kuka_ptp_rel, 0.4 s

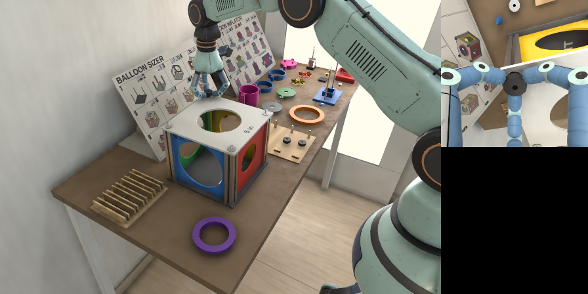R joints 19 48 57 2 68 -154, 606 -210 200, 0 0 -100, -70 71 0, 24, tips 0 -20 133, 18 9 133, -17 10 133. Torso joints 280. Base. Camera 101 562 690, 41 -68 -60, -86 -51 0

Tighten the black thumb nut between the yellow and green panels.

PTP_REL {A1 -0.01, A2 0.21, A3 -0.36, A4 0.04, A5 0.33, A6 45.81}
GRIP(7.3)
SET_thumb({thumb_x 0.0, thumb_y 2.8, thumb_z -1.9})
SET_index({index_x -5.6, index_y -3.3, index_z -4.1})
SET_middle({middle_x 5.1, middle_y -3.2, middle_z -4.1})
